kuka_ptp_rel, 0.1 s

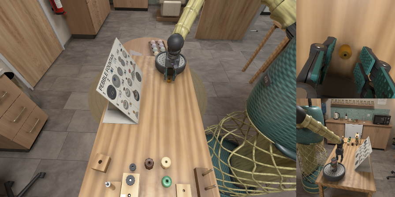R joints 117 40 38 124 91 51 -25, 583 -190 858, -1 0 -100, 99 15 -1, 42. Torso joints 680. Base. Camera 504 504 1458, 20 -60 -78, -95 -33 1

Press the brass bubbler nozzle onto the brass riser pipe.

PTP_REL {A1 -0.69, A2 -0.17, A3 -0.32, A4 -0.32, A5 -0.75, A6 -0.56, A7 0.27}
